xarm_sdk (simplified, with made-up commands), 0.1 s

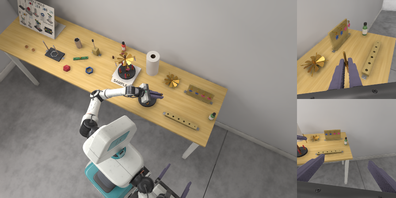R 197 -336 404, 85 9 -53, 5 -99 -10, 128. L 565 91 184, 64 -51 -57, -62 -78 0, 11. Base. Camera -15 -285 1642, 31 27 -91, 68 -73 2
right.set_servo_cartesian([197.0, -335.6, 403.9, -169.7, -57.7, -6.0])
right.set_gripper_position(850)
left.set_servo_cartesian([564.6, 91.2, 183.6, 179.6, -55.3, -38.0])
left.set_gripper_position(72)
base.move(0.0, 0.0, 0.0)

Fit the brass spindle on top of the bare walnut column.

right.set_servo_cartesian([197.0, -335.6, 403.9, -169.8, -57.7, -6.0])
left.set_servo_cartesian([557.0, 141.8, 191.6, 180.3, -55.1, -35.1])
left.set_gripper_position(42)
